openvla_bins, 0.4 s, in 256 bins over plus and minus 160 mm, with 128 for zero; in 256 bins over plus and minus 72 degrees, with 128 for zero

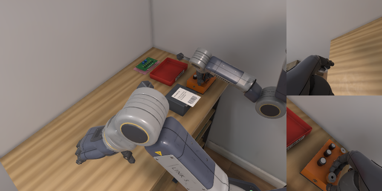R 297 -75 913, 9 70 71, 59 -61 53, 26, tips 15 26 124, 23 67 125, 7 68 126, -10 40 65, -22 40 58. L -86 149 456, 9 70 71, 96 14 -26, 96, tips 15 12 123, 21 -106 124, 4 -106 125, -13 -107 122, -28 -104 102. Base. Camera 697, -9 -70 -71

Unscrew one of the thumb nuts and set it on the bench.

128 128 129 128 128 128 61 128 130 128 128 128 128 128 126 128 128 128 128 128 127 129 128 128 128 128 128 128 255 128 128 128 128 128 128 128 128 128 128 128 128 128 128 128 128 128 128
